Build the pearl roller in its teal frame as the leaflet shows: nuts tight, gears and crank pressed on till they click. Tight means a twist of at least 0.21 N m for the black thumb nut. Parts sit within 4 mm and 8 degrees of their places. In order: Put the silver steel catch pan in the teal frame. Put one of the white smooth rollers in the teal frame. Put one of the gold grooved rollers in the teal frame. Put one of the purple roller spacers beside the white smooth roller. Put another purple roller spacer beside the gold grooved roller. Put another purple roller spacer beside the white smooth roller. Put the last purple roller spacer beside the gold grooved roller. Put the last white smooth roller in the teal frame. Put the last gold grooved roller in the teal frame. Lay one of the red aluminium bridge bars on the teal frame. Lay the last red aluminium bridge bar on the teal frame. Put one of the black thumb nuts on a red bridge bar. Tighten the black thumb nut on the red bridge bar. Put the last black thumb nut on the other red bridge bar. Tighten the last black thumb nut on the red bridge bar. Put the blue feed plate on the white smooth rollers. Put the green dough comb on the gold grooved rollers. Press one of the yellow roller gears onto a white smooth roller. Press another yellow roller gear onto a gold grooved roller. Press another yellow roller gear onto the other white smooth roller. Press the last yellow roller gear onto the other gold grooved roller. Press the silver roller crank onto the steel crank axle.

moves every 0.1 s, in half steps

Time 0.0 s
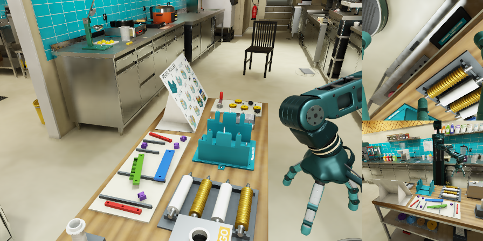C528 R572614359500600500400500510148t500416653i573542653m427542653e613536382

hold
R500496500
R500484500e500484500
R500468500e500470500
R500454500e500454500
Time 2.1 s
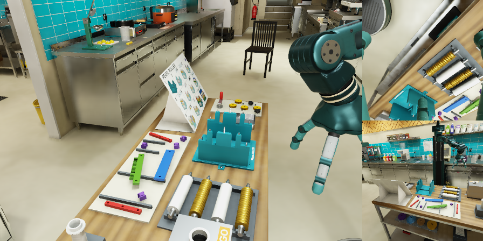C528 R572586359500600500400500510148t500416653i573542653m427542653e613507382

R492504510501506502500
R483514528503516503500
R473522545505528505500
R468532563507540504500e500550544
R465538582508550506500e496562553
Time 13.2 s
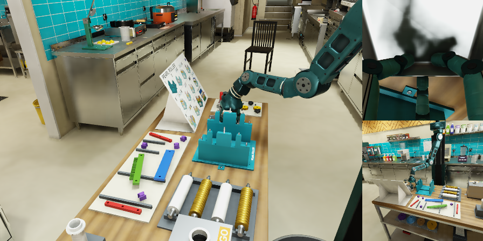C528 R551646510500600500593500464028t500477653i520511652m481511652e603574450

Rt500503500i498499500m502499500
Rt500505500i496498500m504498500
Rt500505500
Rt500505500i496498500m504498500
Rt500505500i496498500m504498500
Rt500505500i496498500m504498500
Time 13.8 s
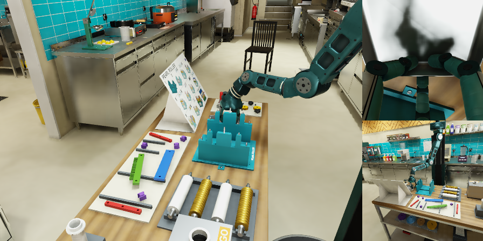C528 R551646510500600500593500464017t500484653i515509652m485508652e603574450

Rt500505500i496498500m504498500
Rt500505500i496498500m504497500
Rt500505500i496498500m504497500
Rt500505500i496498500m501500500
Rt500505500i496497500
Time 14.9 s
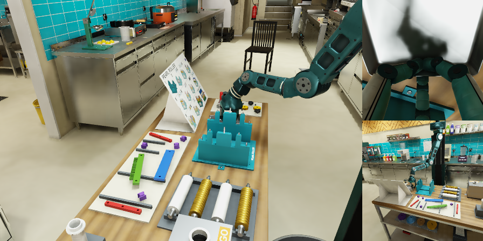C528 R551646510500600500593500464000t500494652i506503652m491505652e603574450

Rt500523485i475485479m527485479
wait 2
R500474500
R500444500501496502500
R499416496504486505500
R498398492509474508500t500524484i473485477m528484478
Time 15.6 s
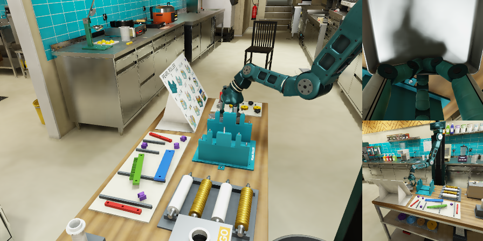C528 R551636510498600501595502468000t500494652i506503652m491505652e604575448

R495382485512466511500t500527481i470483473m531482474
R493374477512460511500t500529479i468481469m534481470
R496380457512456511500t500530477i466481466m535480467
R498392438512450511500
R506418408511446509500m535480468
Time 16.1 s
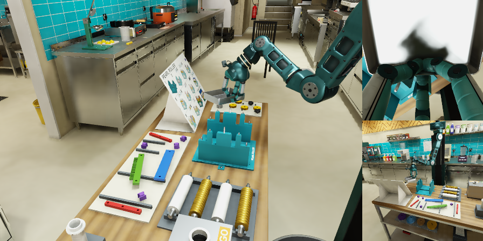C528 R549606502486598510599514505000t500495652i506503652m491505652e607577445

R515444389510446505500i467481467
R525474375507446504500
R534492375507448502500
R539508386507450502500
R537516401506454500500
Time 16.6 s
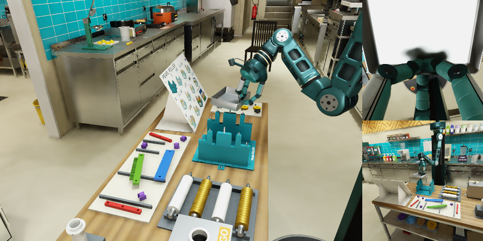C528 R556599472478597510585515550000t500495652i506503652m491505652e616581429

R531522424504460501500
R522524448502466501500
R513516473500480500500
R503506491500492500500
hold
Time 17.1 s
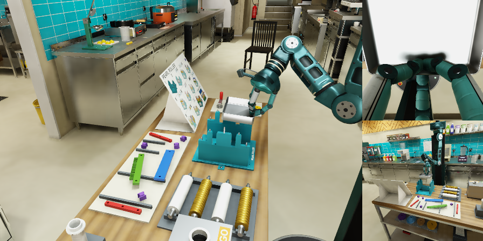C528 R561603460475597507571513569000t500495652i506503652m491505652e621582421

hold
R502508499500502508500
R502520499500502515500
R504534499499502517500
R502546499498502513500
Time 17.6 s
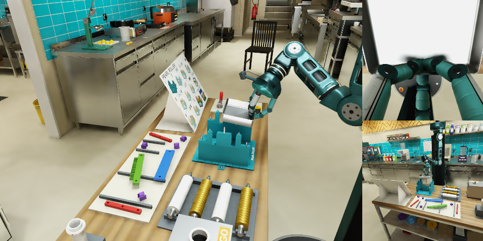C528 R561607460468594508570519568000t500495652i506503652m491505652e624582416

R502564499495500497500
R498578501492500480500
R496584501493500475500
R496584501496500478500
R498576501
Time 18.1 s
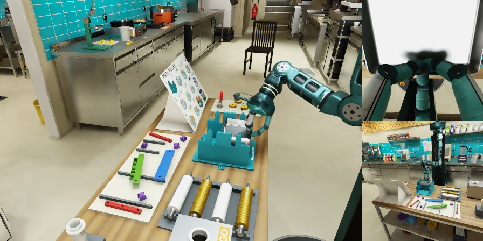C528 R561627460480598502573513567000t500495652i506503652m491505652e624582418

R500566500499500496500
R502550499
R502536499
R500518500
R500506500
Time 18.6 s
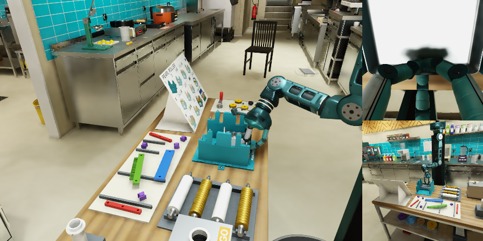C528 R561640460482598501573512567000t500495652i506503652m491505652e624582418

hold
hold
R500498500501500502500
R502500499
R502504499501500502500
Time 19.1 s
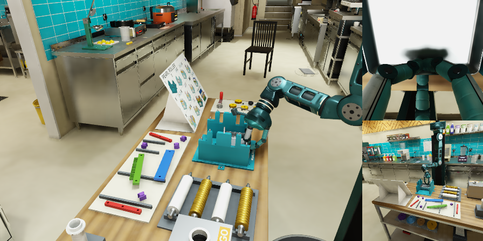C528 R561640460481598502573513567000t500495652i506503652m491505652e624582418

R502508499501500502500
R500510500
R500510500
R500510500
R500508500
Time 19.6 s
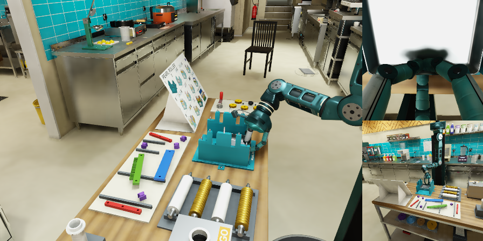C528 R561643460481598502573513567000t500495652i506503652m491505652e624582418

R500506500
R500506500
hold
R500502500
hold
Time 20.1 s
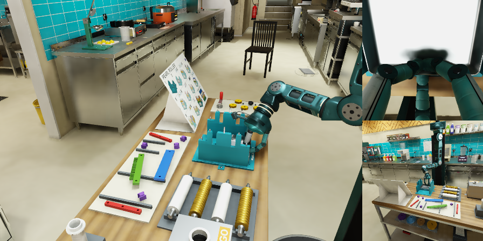C528 R561644460481598502573513567000t500495652i506503652m491505652e624582418

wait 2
Rt500516490i481489486m520489487
Rt500501500i499500500m501500500
Rt500499500i501500500m499500500
Rt500499500i501501500m499501500
Rt500498499i501501499m499501499
Rt500498499i502501499m498501500
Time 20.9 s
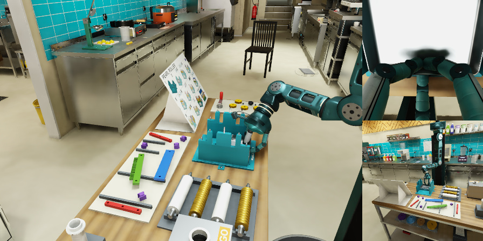C528 R561644460480598502573513567004t500491653i508505652m489507652e624582418

Rt500490499i508504499m492504500
Rt500487500i510506500m490506501
Rt500489500m489507501
Rt500496500i504502501m497502501
R500492500t500501500m502499500
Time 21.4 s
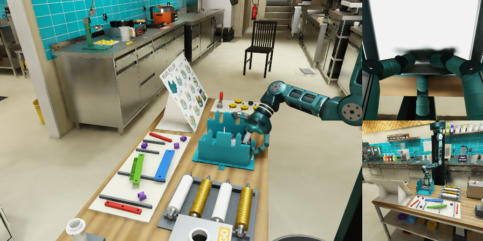C528 R561644460480598502573513567027t500479652i518510652m479512653e624582418

R500476500m504497500
R500458500
R500444500
R500438500
R500436500
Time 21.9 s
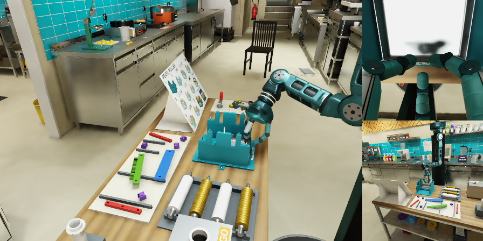C528 R561631460480598502573513567023t500481652i517510652m483510652e624582417

R500452500
R500476500
hold
hold
hold
R489478497t500494500i505503500m495503500
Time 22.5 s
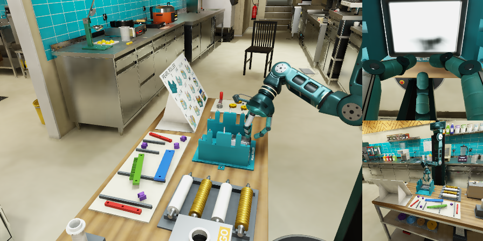C528 R561626460480598502573513567022t500481652i517510652m483510652e624582418

R477454494t500488500i510506500m490506500
R461432489499502502500t500483500i514508500m486508500
R448422480t500483500i515509500m485509500
R433420464499498502500t500489500
R421430446
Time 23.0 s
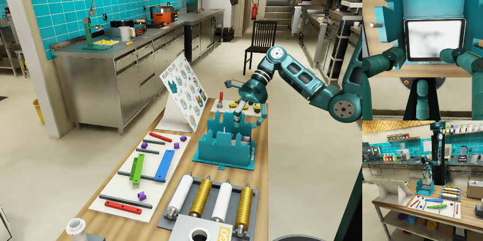C528 R550610455479598502573514567061t500461652i533519652m467519652e618582424

R416456427500496500500
R413480413499498496500
R424498400498498494500
R436506390498500492500
R452514383497500490500
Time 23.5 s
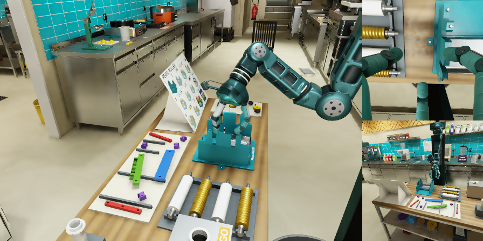C528 R530604432484599501572511568065t500459652i536521652m464521652e607580425

R464518379497500490500
R474522378499502490500
R480526379498502488500
R486532389497502489500
R488534405497502490500
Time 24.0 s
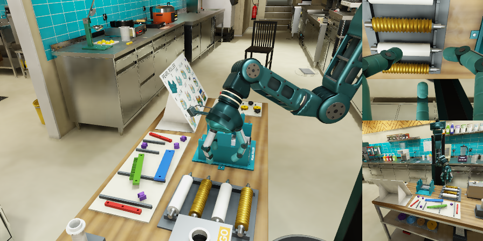C528 R523610401495600500574504567065t500459652i536521652m464521652e600579417

R494536431500504492500
R498536452500504494500
R499524477501502496500
R500508494
hold
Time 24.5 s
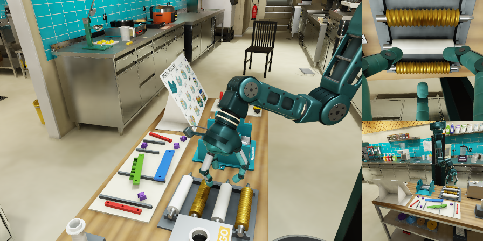C528 R522617390500600501576499565065t500459652i536521652m464521652e597578414

hold
hold
R499524502498500501500
R499550502
R501572502
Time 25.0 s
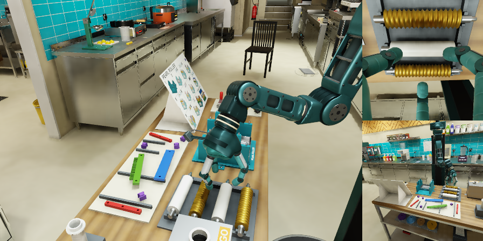C528 R522622390500600500576500565065t500459652i536521652m464521652e598578414

R501580502
R501582502
R500572500499498502500
R500554500
R500536500
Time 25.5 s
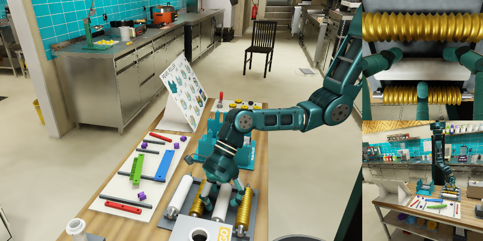C528 R522639390500600500575500566065t500459652i536521652m464521652e600579415

R500518500
hold
hold
hold
Rt500505500i495497500m504498500
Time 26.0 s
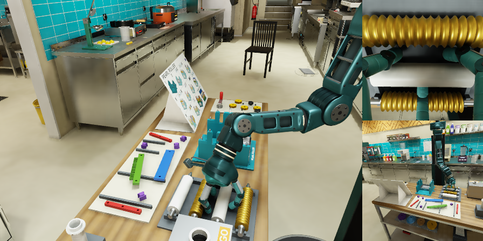C528 R521643391500600499575501566064t500459652i536521652m466520652e600579415

Rt500511500i490495500m509495500
Rt500512500i490494500m509495500
R500500500t500512500i490494500m498501500
Rt500500499i499499499m502499499
Rt500503497i494497496m510494496
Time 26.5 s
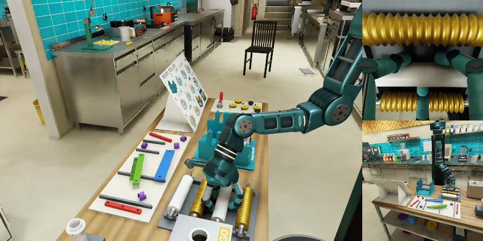C528 R522643390499600499575501566045t500471652i525514652m469518652e600579415

Rt500508495i488493493m518490493
Rt500511495i486492493m520489492
Rt500512496i486492494m521488492
hold
hold
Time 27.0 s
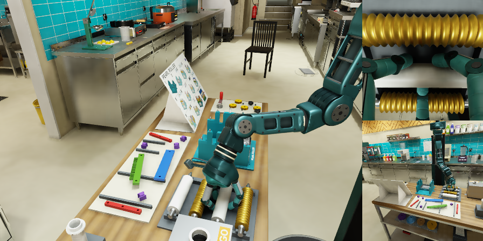C528 R522643390499600499575501566038t500476650i521512649m471517652e600579415

hold
hold
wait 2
R502494499
hold
hold
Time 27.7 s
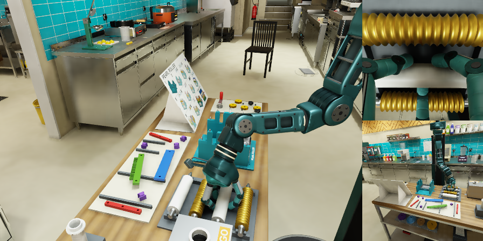C528 R522643390499600499575501566038t500476650i520512649m470517652e600579415

hold
R500472500
R497444505
R491422526502498499500
R484412551502496499500
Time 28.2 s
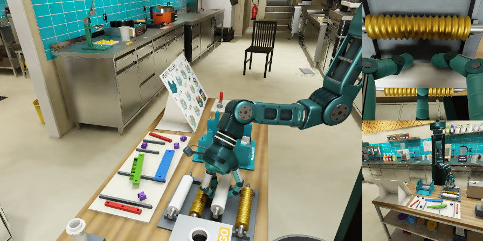C528 R521631394499600500575500567038t500476650i520512649m470517653e600579415

R475408578502496499500
R472414596504496499500
R476422607
R479428613504498501500
R488434619
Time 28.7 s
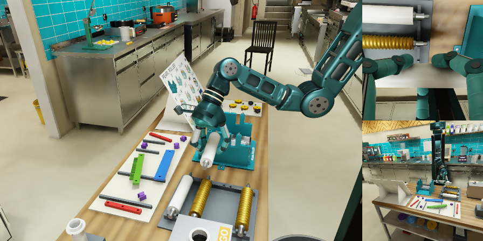C528 R515611420498600503573499569038t500476650i520512649m470517653e591576422

R496444620
R508458625
R518472628500502500500
R528484629498502501500
R538492626498502499500
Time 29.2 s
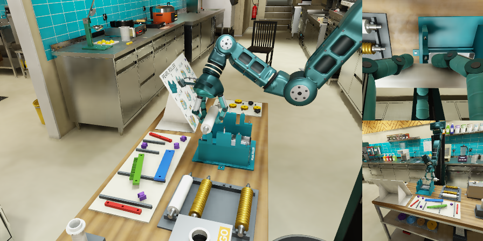C528 R519603452498600502573501568037t500476650i520512649m470517653e587573435

R542506611497500497500
R544522591
R534536559499498496500
R526540532
R512526511
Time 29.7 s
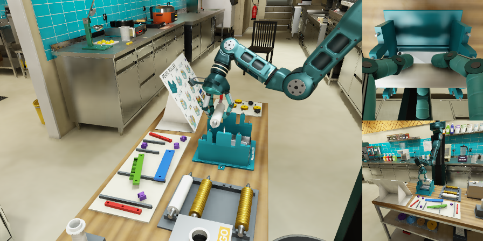C528 R528611470500600500573500569037t500476650i520512649m470517653e591572444

hold
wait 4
R502498499
hold
hold
R500498500
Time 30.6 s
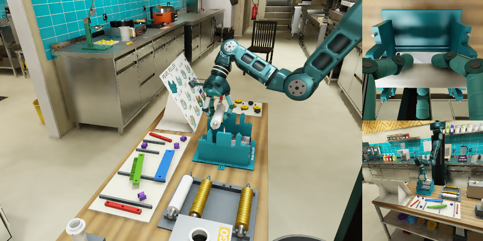C528 R528611470500600500573500568037t500476650i520512649m470517653e591572443

hold
hold
R501498498
R501500496498498501500
R501504496
R502506499
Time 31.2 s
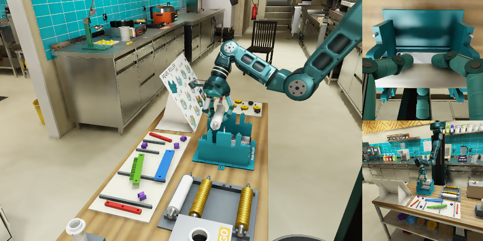C528 R528612470500600499572501569037t500476650i520512649m470517653e591572443

R502508499
R502510499
R502510499
R500508500
R500506500
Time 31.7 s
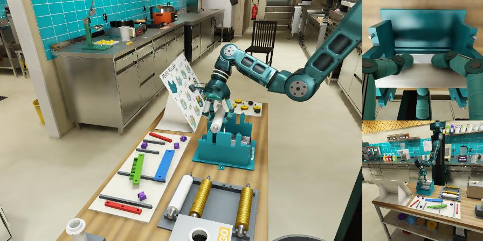C528 R528616470500600499572501569037t500476650i520512649m470517653e592573443

R500506500
R502506499
R500508500
R500508500
R499508498
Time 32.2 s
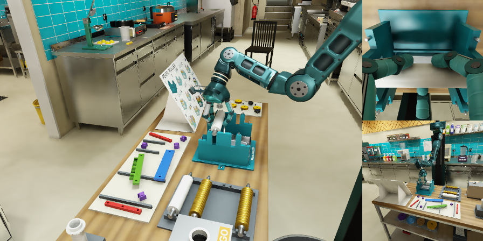C528 R528618470500600499572501569037t500476650i520512649m470517653e592573443

R501508498
R502510499
R500510500
R500508500
R500508500
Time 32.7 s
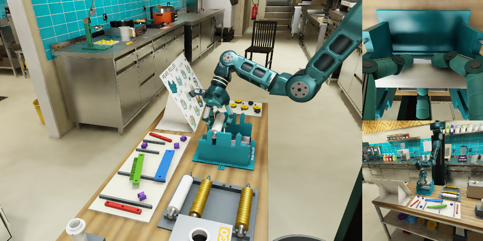C528 R528621470500600499572501569037t500476650i520512649m470517653e593573442

R502510499
R502510499
R500508500
R500508500
R500508500
